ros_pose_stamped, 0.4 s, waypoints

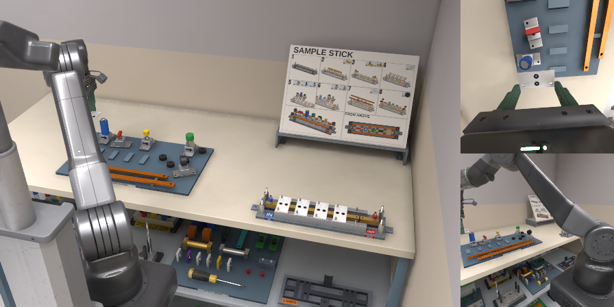R 635 369 125, 0 0 -100, -100 -1 0, 71. Base. Camera -699 -518 933, 81 23 -54, 26 -96 -1
pose: {position: {x: 0.6353, y: 0.3685, z: 0.1253}, orientation: {x: -0.709, y: 0.705, z: -0.002, w: 0.001}}
gripper: {position: 0.0711}
base: {forward: 0.0000, left: 0.0000, turn_left: 0.000}

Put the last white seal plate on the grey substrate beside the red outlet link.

pose: {position: {x: 0.6127, y: 0.2636, z: 0.1491}, orientation: {x: -0.709, y: 0.705, z: -0.001, w: 0.001}}
gripper: {position: 0.0597}
